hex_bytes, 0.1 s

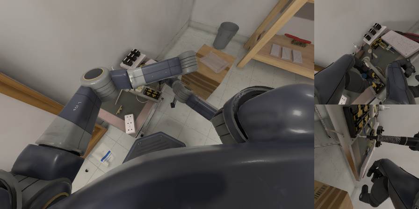R 114 561 456, 43 59 68, -85 0 53, 13, tips 18 27 106, 18 67 108, 7 44 74, -10 40 66, -21 39 59. L 19 469 374, -3 100 1, 77 3 -64, 5, tips 14 -37 124, 24 -54 125, 6 -59 125, -10 -43 56, -22 -42 51. Camera 1082, 0 90 44, 100 0 0

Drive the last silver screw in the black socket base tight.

800800800800800800DC88008008008008008008008008008008008008008008008008008007FB7F57D9FFF80D803806800800800800800800800800800800800800
